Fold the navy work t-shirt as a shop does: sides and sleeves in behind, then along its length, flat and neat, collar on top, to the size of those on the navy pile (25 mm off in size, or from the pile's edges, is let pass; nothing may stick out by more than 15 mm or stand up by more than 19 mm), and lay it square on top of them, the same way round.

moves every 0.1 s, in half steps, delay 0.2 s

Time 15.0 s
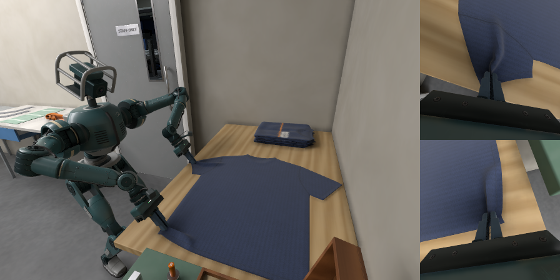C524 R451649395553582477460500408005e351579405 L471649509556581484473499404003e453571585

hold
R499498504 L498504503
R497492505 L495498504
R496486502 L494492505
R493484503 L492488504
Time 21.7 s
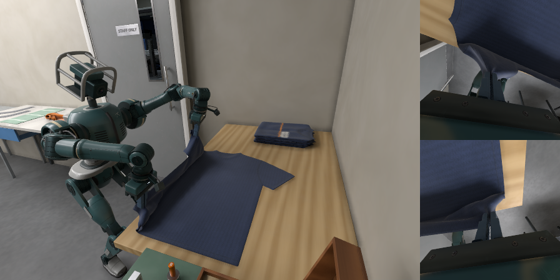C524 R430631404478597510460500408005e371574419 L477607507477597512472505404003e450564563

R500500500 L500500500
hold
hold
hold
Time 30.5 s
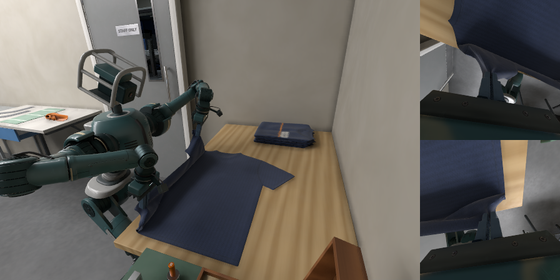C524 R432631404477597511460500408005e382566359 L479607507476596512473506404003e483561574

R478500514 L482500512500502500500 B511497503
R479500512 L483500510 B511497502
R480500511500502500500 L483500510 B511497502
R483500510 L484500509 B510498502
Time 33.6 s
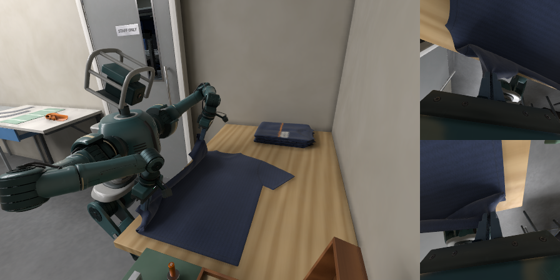C524 R434633403468594514461500408005e393568350 L485613504468594516472506404003e493565570

R512506494505500511500 L532520485505500511500
R513506495505500511500 L533520487505500511500
R513508495506500512500 L532520485505500511500
R513508495505500513500 L532524485505500511500
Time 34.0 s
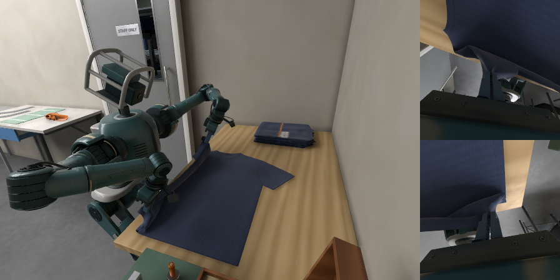C524 R436634402461591517461500408005e398568351 L491616501461590519471507405003e497567564

R512510494505500513500 L535526485506500512500
R513510495505500513500 L535526485506500512500e519508462
R513510495506500512500 L533528487506500512500e517508461
R511510495506500512500 L531530487505500513500
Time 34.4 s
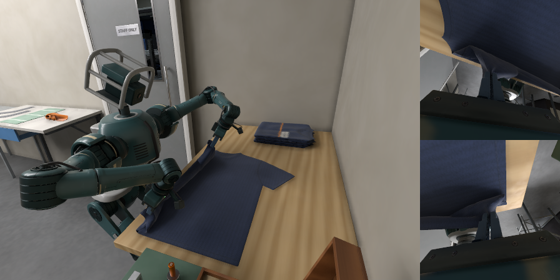C524 R438636401453586520460500408005e404570352 L498621498453586522470509405003e501569556

R511512495505500513500 L531530487504500512500
R513510495505500513500 L531532487505500511500
R511510495504500512500 L530532489505500511500
R511512495505500511500 L525532488505500511500
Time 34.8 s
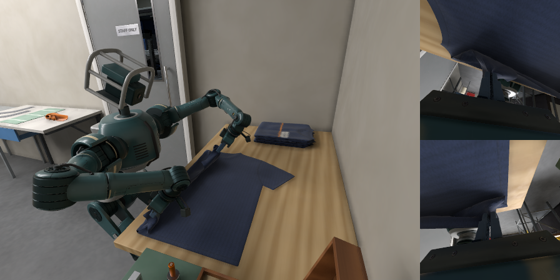C524 R441638400444579524461500408005e409571353 L506628495445579526470509405003e505573548

R509512497505500511500 L525534488505500511500
R508512496505500511500 L522536489506502509500
R508514496503500509500 L521538490504502508500
R507518497504500508500 L517544492504500508500
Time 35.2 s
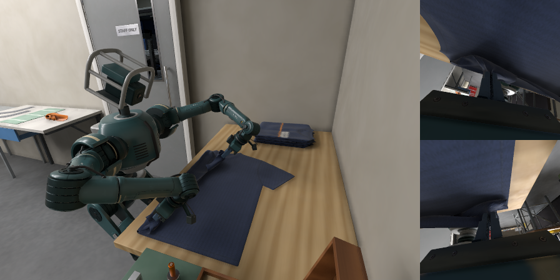C524 R443641399438574527460500408005e414574354 L511634493439574528469510406003e508579540

R507518497503500507500e520508506 L515550496503500507500
R504512498e509500504 L509536497
L504512498500500500500
L500500500
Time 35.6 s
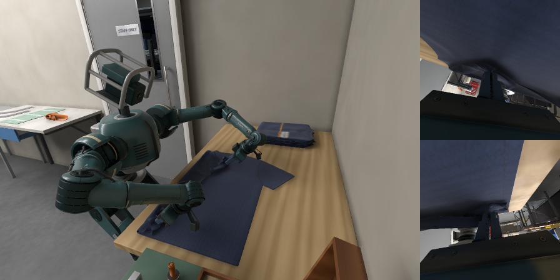C524 R445644398434570528461500408005e418575355 L514644491435570530468511406003e509585534

hold
hold
hold
hold
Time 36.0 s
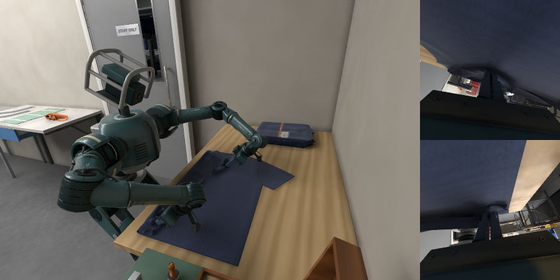C524 R445644398434570528460500408005e418575355 L514644491435570530468511406003e509585534

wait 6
R498502496500500500505 L501500498500500500510
R498502492500500500514 L501502498500500500515
R498502492 L501502498
R498502492500500500514 L503502499500500500513
R498502492
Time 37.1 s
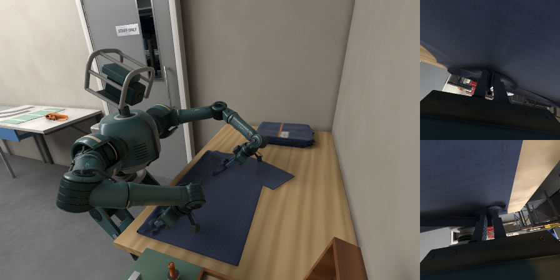C524 R444645397434570528460500408019e417575355 L514644491435570530468511406018e509585534

R498502492500500500509 L503502499500500500510
R498502492
R498504492500500500509 L501502498500500500509
R498504492
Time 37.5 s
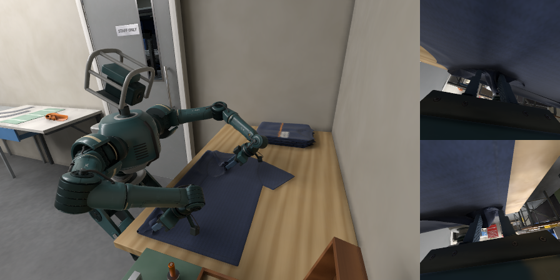C524 R444645395434570528460500408037e416576354 L515645491435570530468511406037e509585534

R501502491 L504500498
R512496489499500497500 L515496496499500497500
R525494488497500493500 L527494489497500493500
R532492485496500492500 L532492485497500491500
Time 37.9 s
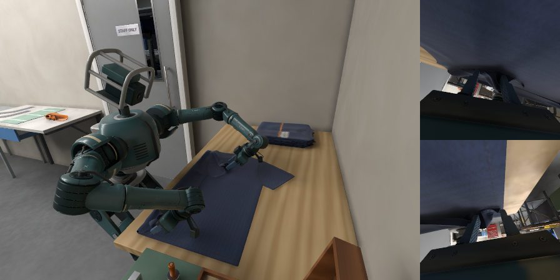C524 R445645393435570528460500408045e416576354 L516645491436570530468511406046e509585533

R532490485496500492500 L532492485497500491500
R533490487497500491500 L532490485497500491500
R533492487497500491500 L532490485497500491500
R532492485497500491500 L533492487497500491500
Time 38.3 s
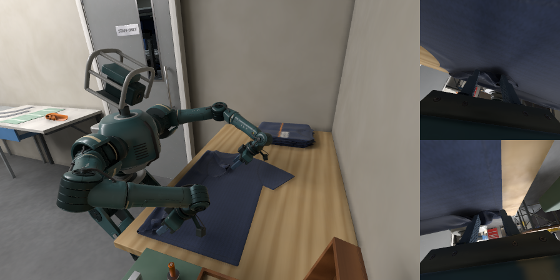C524 R452643390439575526460500408045e418575355 L523643487440575528469510406046e509585528

R532490485494500491500 L532492488496502492500
R528486488495500489500 L528488488495502489500
R526482491495500487500 L524482490493504485500
R526478491494500484500e495478504 L524476490490504483500
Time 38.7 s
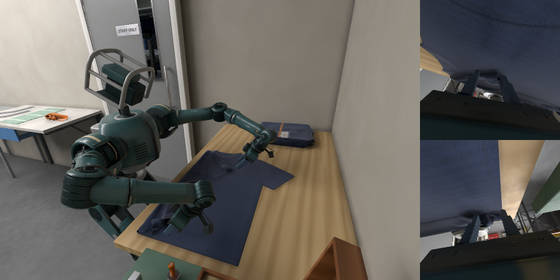C524 R458641387445580524460500408045e420573356 L530641485445580526469510405046e509584524

R528474490492500483500 L527472489488504482500
R532470488491500482500 L531470487489506480500
R536466486490500479500 L533466484489506478500
R539462486490500476500 L537464482488506475500
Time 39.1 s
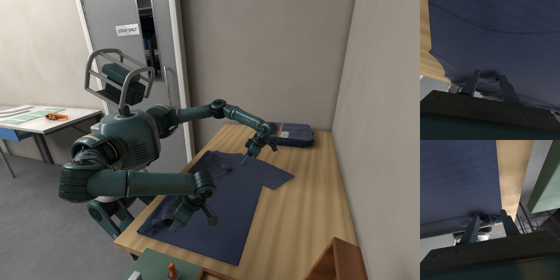C524 R464636385455587520460500408045e418569357 L535635482457588521467507406046e508579526

R542462485490500476500 L540462484485506473500
R545460485488500475500 L541460482485508473500e491466513
R546460483488500475500 L541460482485508473500e492464509
R546458483489500473500 L542460481485508473500e492470509
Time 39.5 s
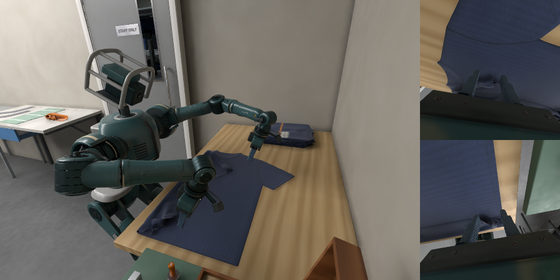C524 R473627382471595513460500408045e417565358 L543627479476596514463504407046e507572528

R545458485489500473500 L544460482485506473500
R543460483489500473500 L543460483485506473500
R543460483488502475500 L540460481485508473500
R542462485490502476500 L537462482485508475500
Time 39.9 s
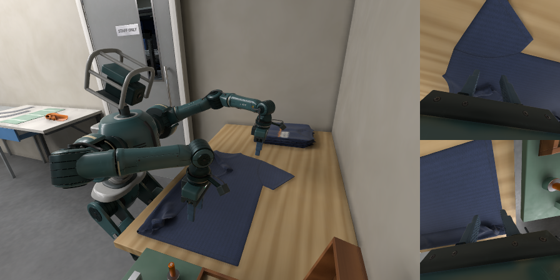C524 R482619379490599505461500408045e415561359 L552618475496600504459502409046e505567530

R540464488490500476500 L537466484487506477500
R535470488490500479500 L533470487488504479500
R530472489492500483500 L528472488489504480500
R527474489494500484500 L525476488491504482500
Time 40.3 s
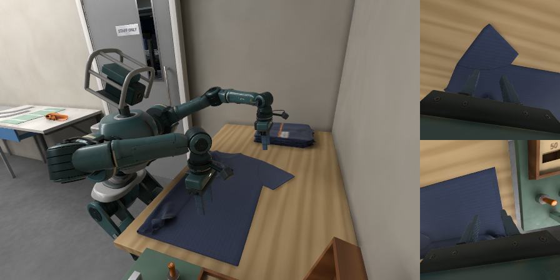C524 R491611376507600497460500408045e414558360 L560611472513599494455500411046e504564532

R523478491495500487500e497488505 L521478490491504484500
R513488495496500492500 L513488495
hold
hold
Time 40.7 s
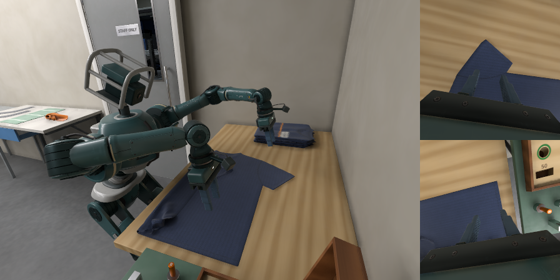C524 R495607374516599494460500408045e414556361 L564606470523597488453500412046e504563534

hold
R487506508503504502500 L485506507501494503503
R474512516504506505497 L472510512501488506504
R465516522504508508500 L461512517500484507500
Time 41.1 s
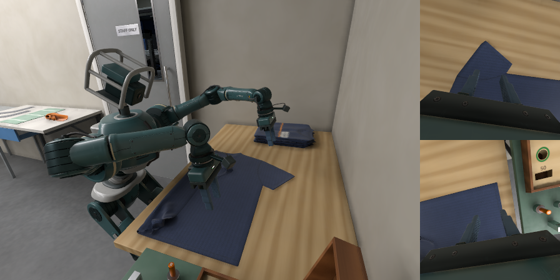C524 R494607375515599494459501409045e413556360 L563607470522597489454500411047e504563534

R460516523506510509497 L456514518499482509503
R456520525509512511500 L449518521499480512500
R452520528509512511497 L444520522501478513504
R447524531509514511500 L439520526500474514500
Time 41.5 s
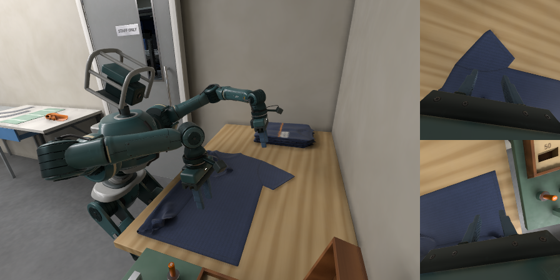C524 R485611380508600498452502413036e410557359 L552611474517598491468497405056e503562541

R443524534511514512497 L436520526500474514503
R441524537511514515500e477504491 L433522527501472516500e488496538
R439526536510516514496e476502493 L432524528501472516504e487496537
R438526537510516514500 L429524529500470517500
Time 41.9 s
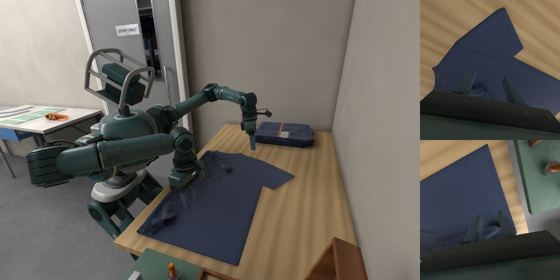C524 R473616388499600505443504418030e405559356 L539616480508599494488495401063e501562550

R438528537511516515497 L429524529500470517503
R438526537511516515500 L429524529500472517500
R438526537513516513497 L431524530501472516503
R441526537511514512500 L432522528501472516500
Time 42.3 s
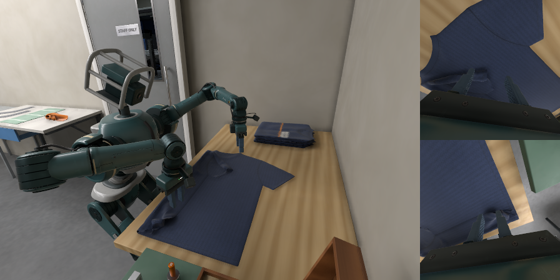C524 R460622395490599514433503426023e400561354 L524621486498600494510494401070e498563558

R443526534510514514497 L434522525500472514503
R447524531510514514500e478510492 L439522526500474514500
R450522531509514511500 L443520524500476514503
R454520529508512510500 L446516521501480513500
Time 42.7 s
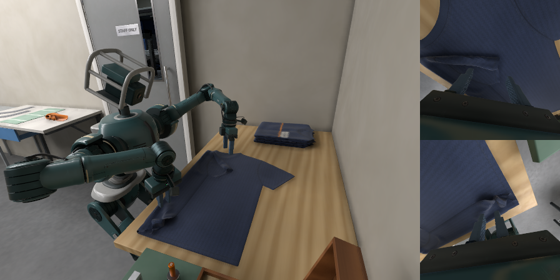C524 R449627402484596521426502433020e394565352 L512625491490599493528496404073e495566567

R457518527508510510496 L452516520500482510500
R464514521509508508500 L459514518500484510500e486506524
R469512517507508507500 L467512513502486508500
R480508511 L480506508501492506500
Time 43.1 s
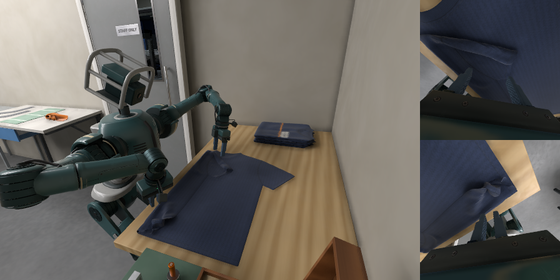C524 R440631407479594528421501439016e390568350 L502629496483598491541499409076e492568573

hold
L500500500
L501500498500500500500
R500502500 L501502498
